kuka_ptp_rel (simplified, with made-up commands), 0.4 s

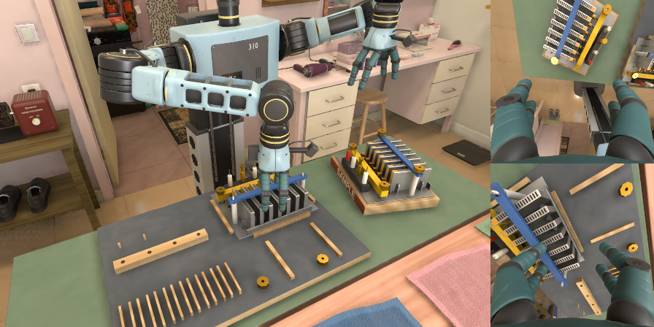R joints 107 38 -108 93 -76 84 -97, 497 -162 138, -4 0 -100, 85 -52 -3, 75, tips 19 -44 131, 19 47 131, -19 45 131, -19 -47 131. L joints 116 60 -88 110 -69 108 -36, 407 246 292, 0 0 -100, 0 -100 0, 112, tips 19 66 131, 19 -66 131, -19 -66 131, -19 66 131. Torso joints 728. Base. Camera 964 -510 607, -71 43 -56, 53 85 -3

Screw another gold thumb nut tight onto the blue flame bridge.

R: PTP_REL {A1 -5.78, A2 -3.89, A3 -1.63, A4 -23.73, A5 1.16, A6 0.35, A7 8.97}
R: GRIP(41.2)
R: SET_thumb({thumb_x 0.0, thumb_y 15.9, thumb_z -0.1})
R: SET_index({index_x 0.0, index_y -13.3, index_z -0.1})
R: SET_middle({middle_x 0.0, middle_y -13.7, middle_z 0.0})
R: SET_ring({ring_x 0.0, ring_y 12.7, ring_z 0.0})
